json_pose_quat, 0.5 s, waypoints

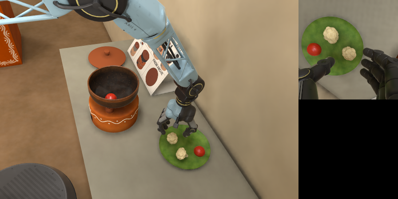R 584 -554 98, 0 0 -100, -24 97 0, 67, tips 0 -46 176, 30 44 178, 0 44 178, -30 45 178. Base. Camera -23 -756 923, 60 34 -73, 58 -81 9
{"arm": {"position": [0.584, -0.554, 0.098], "rotation": [0.000, -0.118, 0.993, -0.001], "gripper": 0.067, "thumb": [0.000, -0.046, 0.176], "index": [0.030, 0.044, 0.178], "middle": [0.000, 0.044, 0.178], "ring": [-0.030, 0.045, 0.178]}, "base": [0.000, 0.000, 0.000]}

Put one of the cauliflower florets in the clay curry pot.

{"arm": {"position": [0.586, -0.553, 0.048], "rotation": [0.001, -0.118, 0.993, -0.002], "thumb": [0.000, -0.045, 0.176], "index": [0.030, 0.043, 0.178], "middle": [0.000, 0.043, 0.178], "ring": [-0.030, 0.044, 0.178]}}
